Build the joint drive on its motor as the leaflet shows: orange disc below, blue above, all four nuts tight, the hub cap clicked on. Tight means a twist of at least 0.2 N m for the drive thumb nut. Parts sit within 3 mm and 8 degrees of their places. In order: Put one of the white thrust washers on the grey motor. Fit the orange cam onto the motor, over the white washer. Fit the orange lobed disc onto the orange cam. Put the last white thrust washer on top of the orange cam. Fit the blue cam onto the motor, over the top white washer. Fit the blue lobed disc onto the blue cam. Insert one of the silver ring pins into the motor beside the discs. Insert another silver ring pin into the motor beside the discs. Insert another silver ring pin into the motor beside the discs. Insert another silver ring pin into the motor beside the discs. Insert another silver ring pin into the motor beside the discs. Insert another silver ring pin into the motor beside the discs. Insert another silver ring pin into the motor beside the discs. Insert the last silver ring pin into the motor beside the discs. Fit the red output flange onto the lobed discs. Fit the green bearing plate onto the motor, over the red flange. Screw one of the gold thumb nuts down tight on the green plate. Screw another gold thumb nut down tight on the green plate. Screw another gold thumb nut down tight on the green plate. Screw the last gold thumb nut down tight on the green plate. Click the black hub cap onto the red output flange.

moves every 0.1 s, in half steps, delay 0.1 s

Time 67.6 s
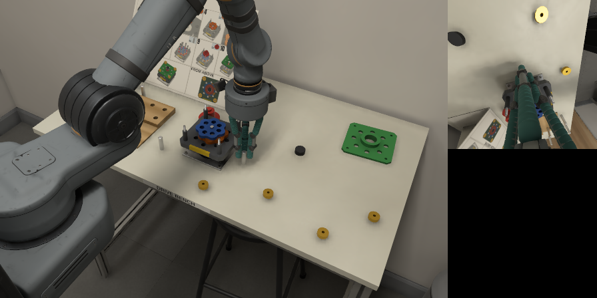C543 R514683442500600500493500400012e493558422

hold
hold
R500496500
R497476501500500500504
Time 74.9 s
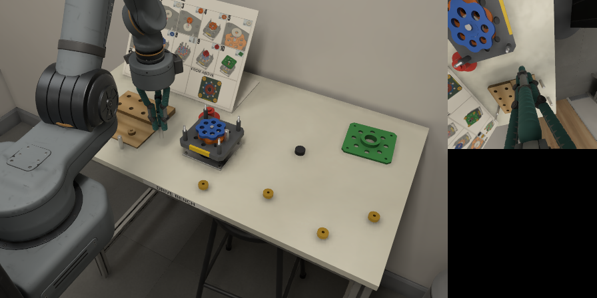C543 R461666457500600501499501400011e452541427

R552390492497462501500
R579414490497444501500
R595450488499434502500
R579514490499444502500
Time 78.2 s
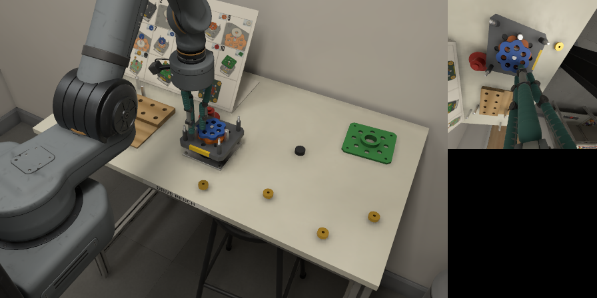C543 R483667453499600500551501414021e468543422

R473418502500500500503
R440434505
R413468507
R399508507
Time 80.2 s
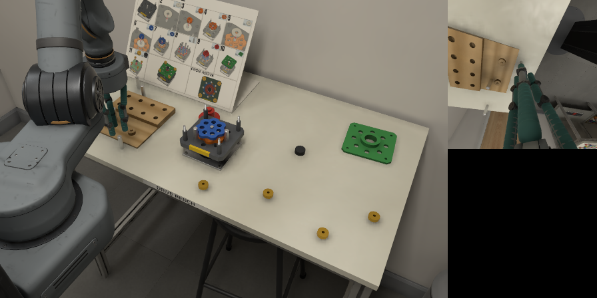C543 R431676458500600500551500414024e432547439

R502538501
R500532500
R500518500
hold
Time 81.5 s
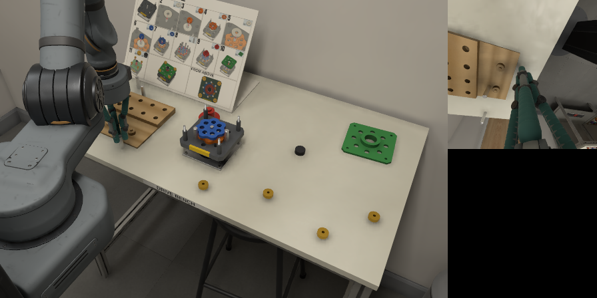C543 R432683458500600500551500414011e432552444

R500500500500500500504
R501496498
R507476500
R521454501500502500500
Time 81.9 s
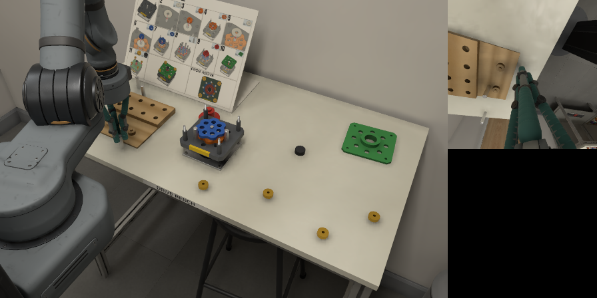C543 R432682458500600500551500414011e433550442

R550442503500506500500
R580438508499508502500
R602442510499512502500
R614448510498512499500
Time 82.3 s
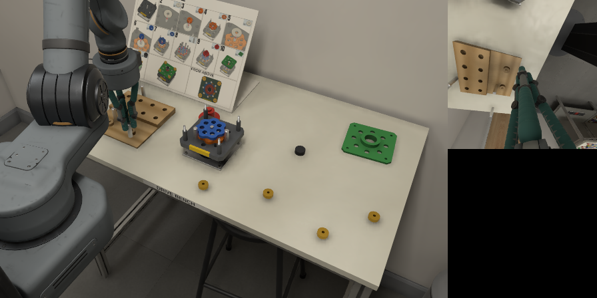C543 R444669459499600500547501412011e444542431

R620456511498512499500
R620464511500514500500
R616476511501514498500
R605488509501512498500
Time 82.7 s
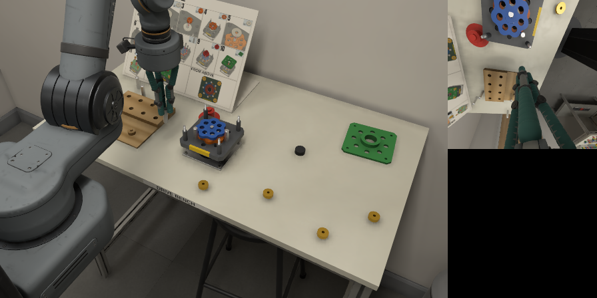C543 R473660461499600500537500407011e459541425

R574506506499508497500
R542520505
R517516503501502498500
hold
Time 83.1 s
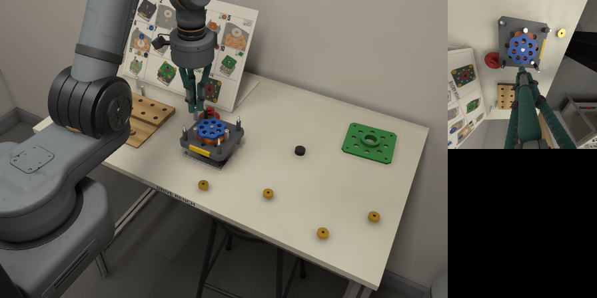C543 R484662462499600500533500406011e466545426

hold
R498500499
hold
R497504501
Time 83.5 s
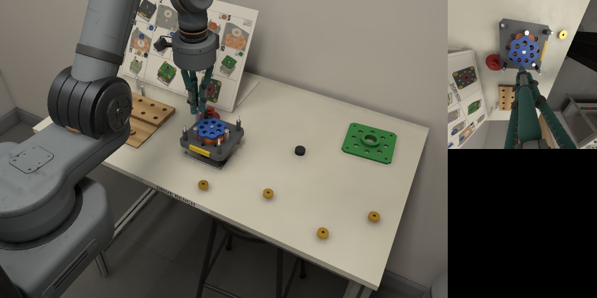C543 R484662462500600500533500406011e466545426

R498506499498500499500
R498514499
R500522500
R500526500
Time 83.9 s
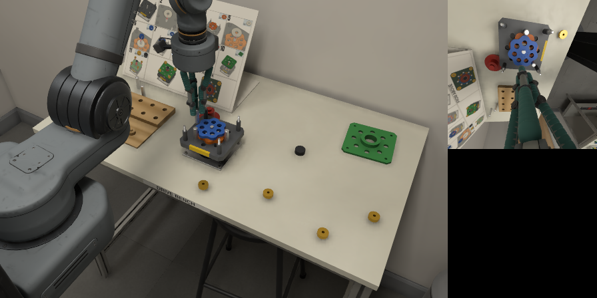C543 R484666462500600499533499406011e467546428

R500522500
R500518500
R500516500
R500514500
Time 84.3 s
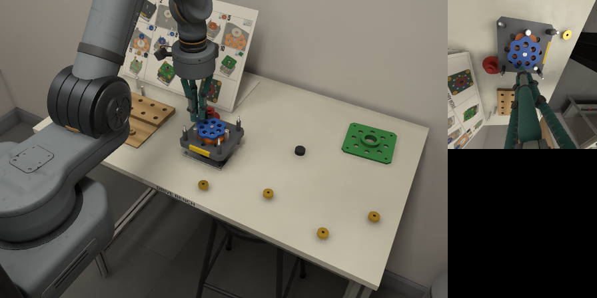C543 R484670462500600499533499406011e468548431

R500510500
R498508499
hold
hold
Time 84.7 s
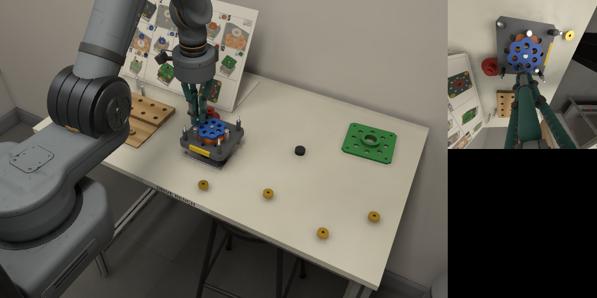C543 R484672462500600500533499406011e468549431

hold
R500500500500500500510
hold
hold
R500500500
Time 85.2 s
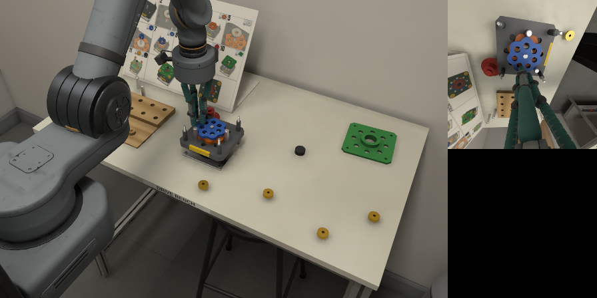C543 R484672462500600500533499406021e468549431

hold
hold
R497488501
R493464503
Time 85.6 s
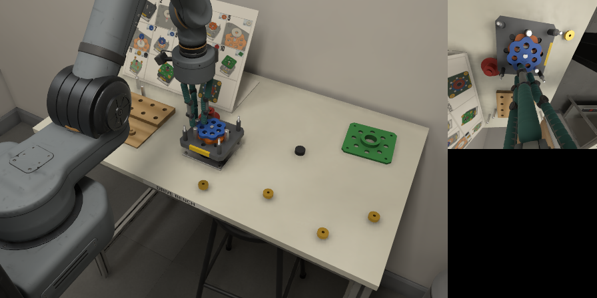C543 R484671462500600500533499406021e468549431

R469450511500500500503
R435450525
R404464537
R388484543
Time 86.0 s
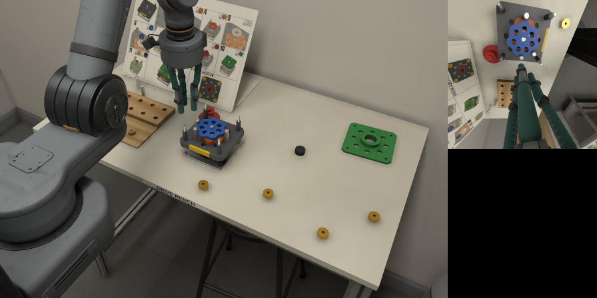C543 R468660468501600500533500406024e457543429

R383502545499500502500
R383512545
R383518545
R383522545
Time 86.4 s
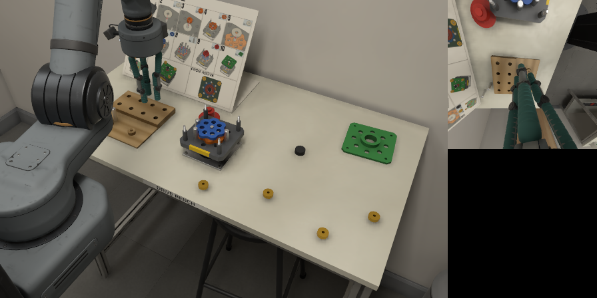C543 R446663477500600499533499406024e441546437

R388528543
R400534539
R424538531
R455538519
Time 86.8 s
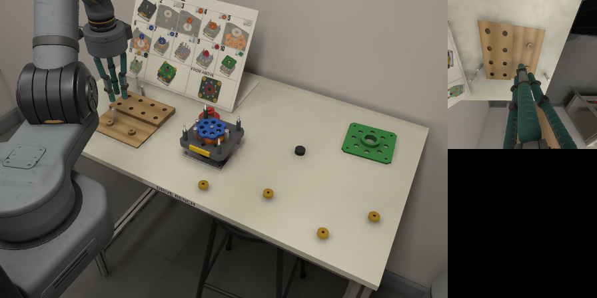C543 R425670485500600499533499406024e427553446

R480528509
R496512502
R500502500
hold
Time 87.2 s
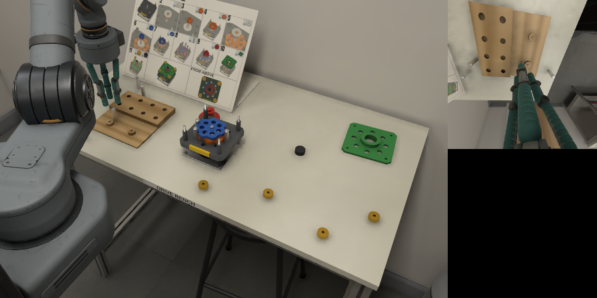C543 R422674486500600499533499406024e425555448

hold
R502492501502480501500
R502484501502458501500
R500478500500442500500
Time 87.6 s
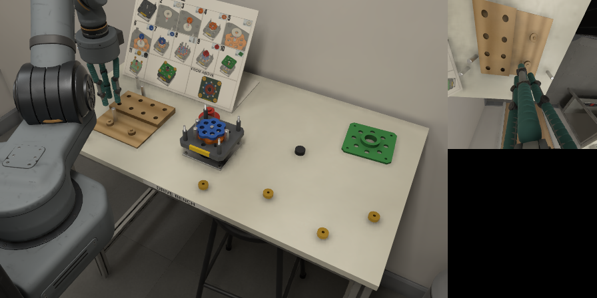C543 R422672487500600500547500412024e426554447

R500476500500434500500
R500480500500442500500
R500486500500458500500
R500492500500478500500
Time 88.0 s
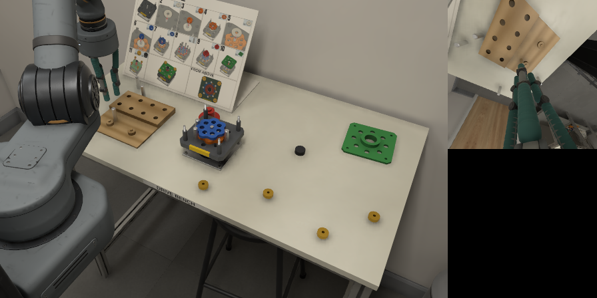C543 R422668487500600500579500438024e427552444

hold
hold
R500502500498500499500
hold
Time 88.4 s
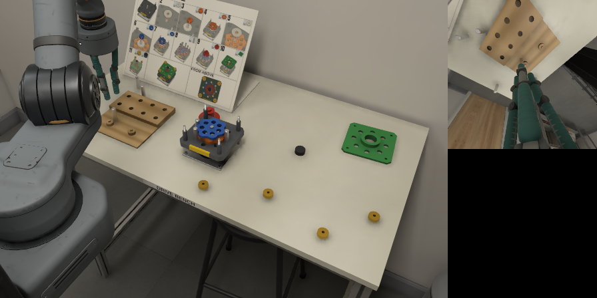C543 R422667487500600500581500441024e427552444

R500500500500500500500
hold
R500502500
R500518500
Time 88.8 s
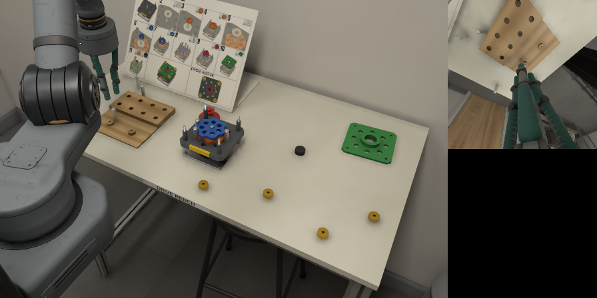C543 R422668487500600500581500441024e427552444

R500534500
R499548497
R499554497
R501546498
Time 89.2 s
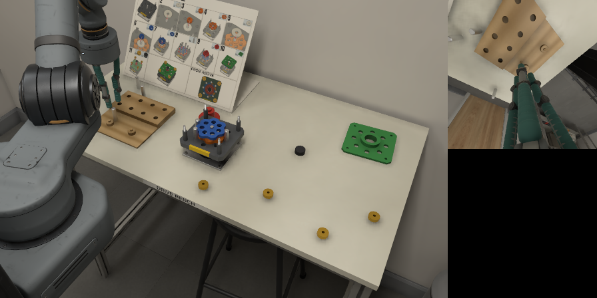C543 R422677486500600499581500441024e426557449

R500532500
R500516500
R500506500
hold
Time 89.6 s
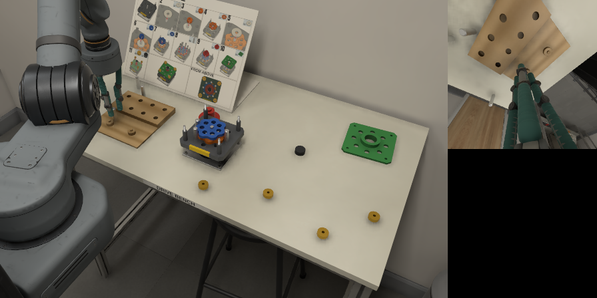C543 R422682486500600500581500441024e426560451

hold
R500500500500500500483
hold
hold
hold
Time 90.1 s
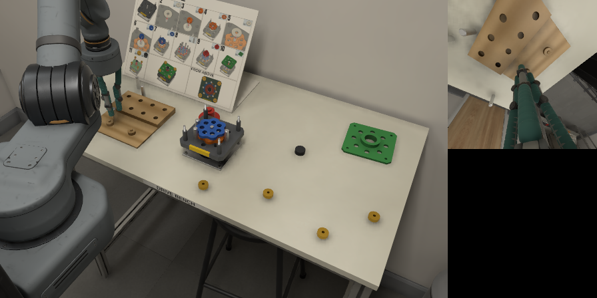C543 R422682486500600500581500441012e426560451

hold
hold
hold
R500498500500500500504
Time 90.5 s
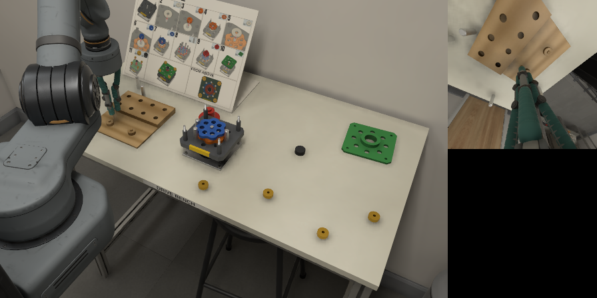C543 R422682486500600500581500441011e426560451

R500496500
R503478499
R509460496
R538450488500496500500
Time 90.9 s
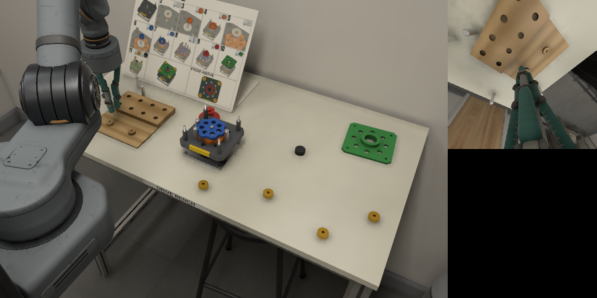C543 R423677486500600500581500441011e427557449

R568450481500494500500
R593456476499492502500
R604462473497492501500
R607468472498492499500
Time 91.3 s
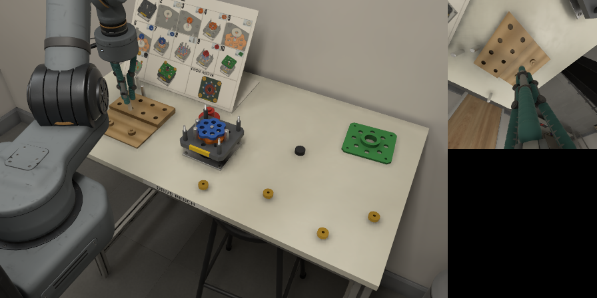C543 R444666480499600500584501446011e440549441

R608472471498492499500
R608474471500490500500
R611476470500490500500
R611478470498492499500
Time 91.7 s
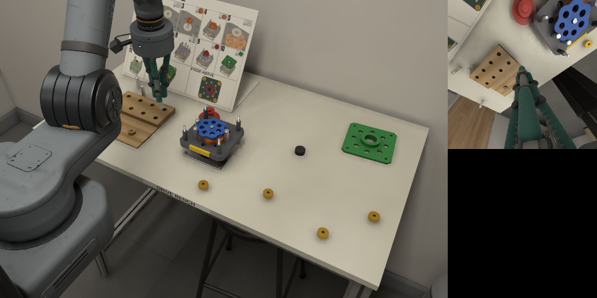C543 R468661473499600500588501452011e455546433

R608484471498492499500
R598492476501492498500
R586502479501492498500
R560514483
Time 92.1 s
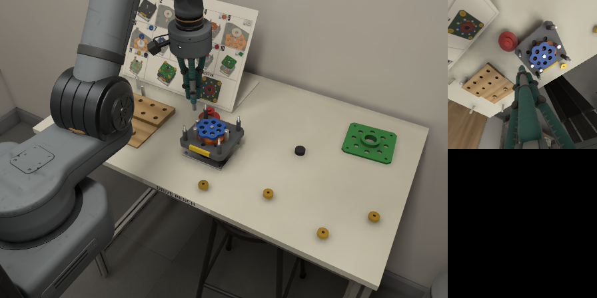C543 R486659468499600500590501457011e468546427

R533522492498498499500
R513514499
hold
hold
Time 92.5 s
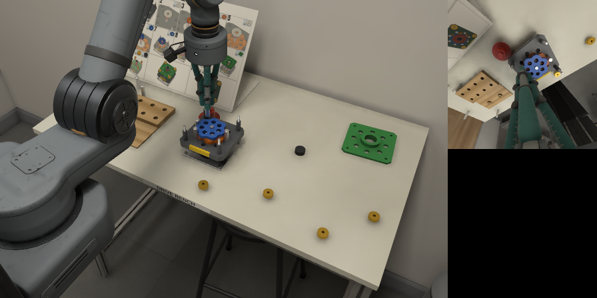C543 R490662467500600500591500458011e471548428

R500500500
hold
R499504502
R500508500
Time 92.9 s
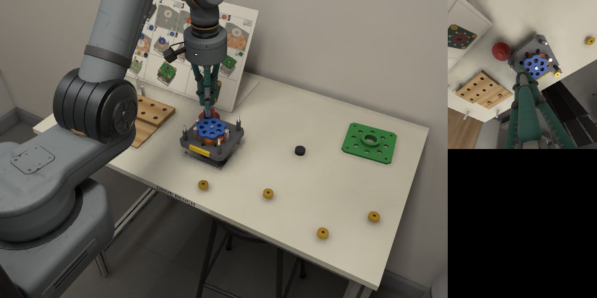C543 R491663467500600500591500458011e471548428

R500514500
R500522500
R500526500
R500524500
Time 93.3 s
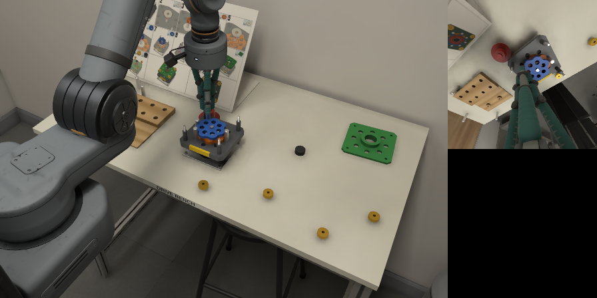C543 R491667467500600499591500458011e472551430

R500520500
R500516500
R500514500
R500512500
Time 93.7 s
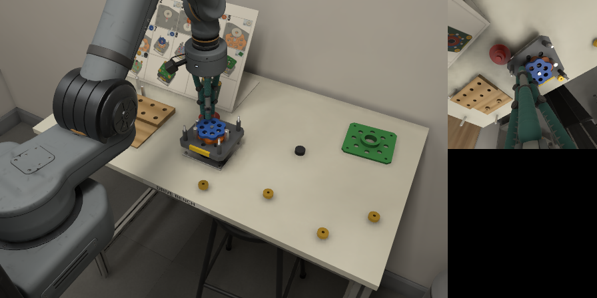C543 R491671467500600500591500458011e473553432

R500510500
hold
R500502500
hold
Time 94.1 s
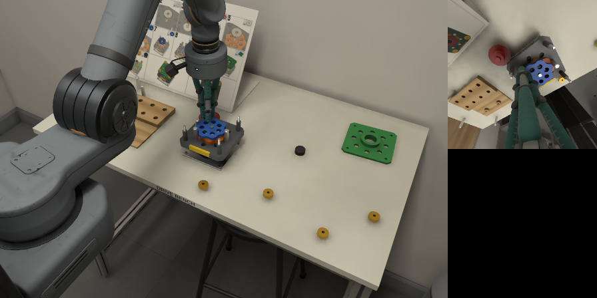C543 R491672467500600500591500458011e473553433

hold
R500502500500500500510
hold
hold
R500500500
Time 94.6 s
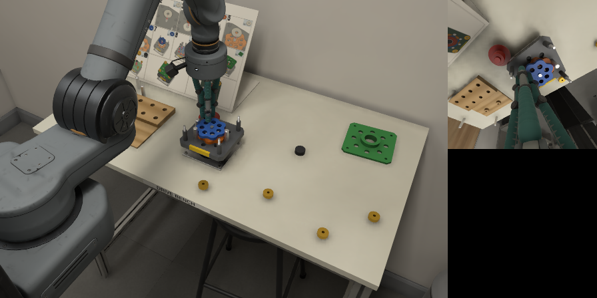C543 R491672467500600500591500458021e473553433

hold
hold
R500488500
R500464500
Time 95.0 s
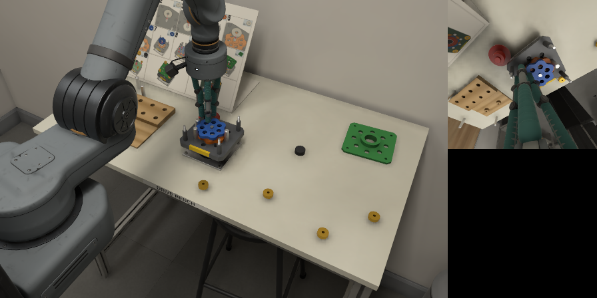C543 R491671467500600500591500458021e473553432

R492438509500500500503
R472422525
R446436549500500500500
R422470572
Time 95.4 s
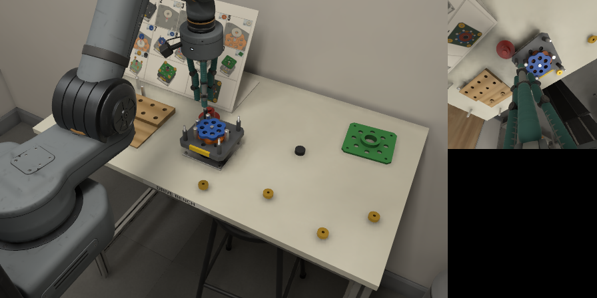C543 R485657472500600500591500458024e466547429

R409502585
R407520588
R407526585
R408526584
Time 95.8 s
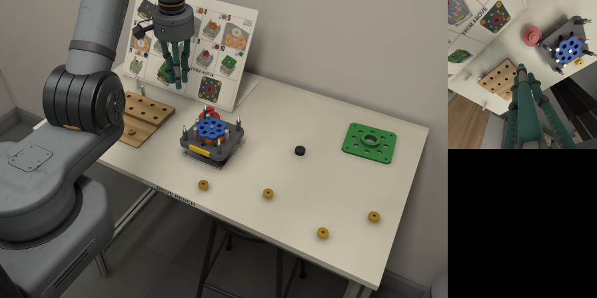C543 R463660493500600499591500458024e454555442

R408526587
R408528587
R414534581
R421540573
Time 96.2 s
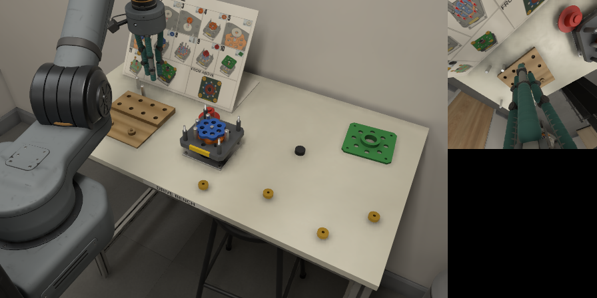C543 R446666509500600499591499458024e441569456

R444544555
R472544530
R494532513
R502514504
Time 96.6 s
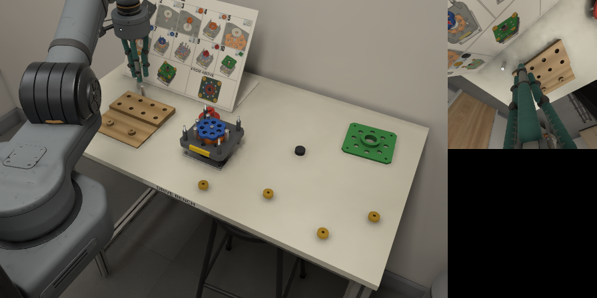C543 R439675516500600499591499458024e436582461

hold
hold
hold
R500494500500480500500
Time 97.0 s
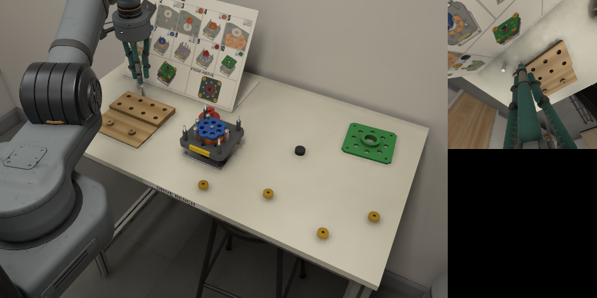C543 R439675517500600500591500458024e436581461

R500484500500458500500
R500478500500442500500
R500476500500434500500
R500480500500442500500
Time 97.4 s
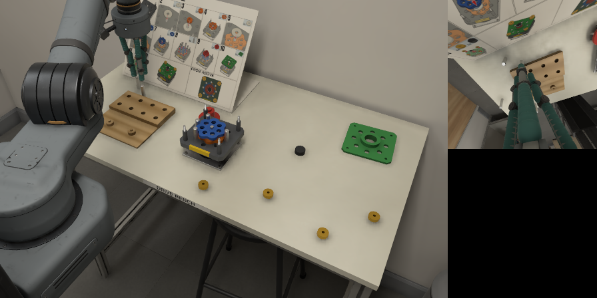C543 R439670517500600500600500502024e436579460

R500486500500458500500
R500492500500478500500
hold
hold
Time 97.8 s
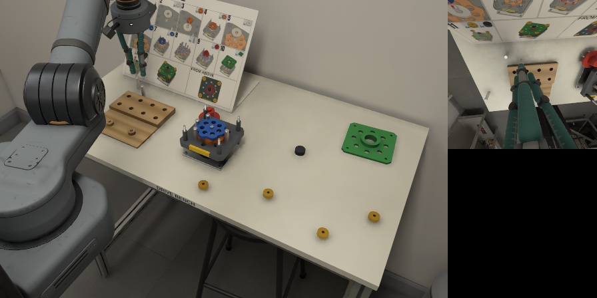C543 R439669517500600500599500517024e437578460

hold
R498518499
R499536497
R500550496
R500554496
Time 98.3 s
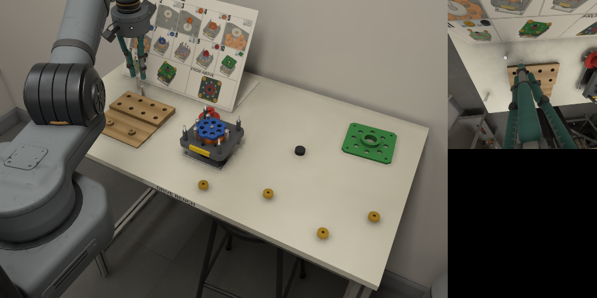C543 R439674516500600500599500516024e437581461

R501546498
R500534500
R500518500
hold
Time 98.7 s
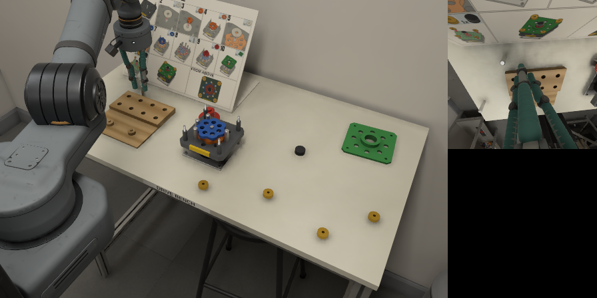C543 R439683516500600500599500516024e437585462

hold
hold
R502500501500498500483
hold
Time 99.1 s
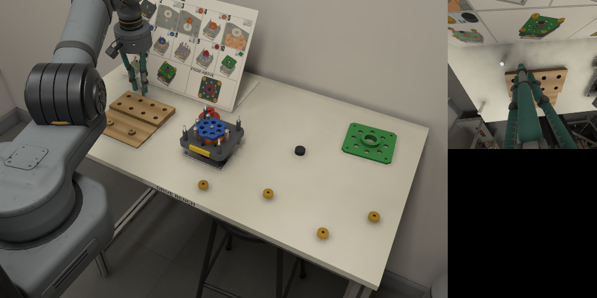C543 R439683516500600500599500517024e437585462

R500500500
hold
hold
hold
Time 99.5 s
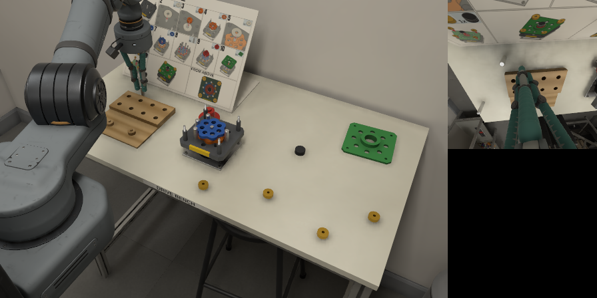C543 R439683516500600500599500517011e437585462

hold
R500500500500500500504
R500496500
R504478498
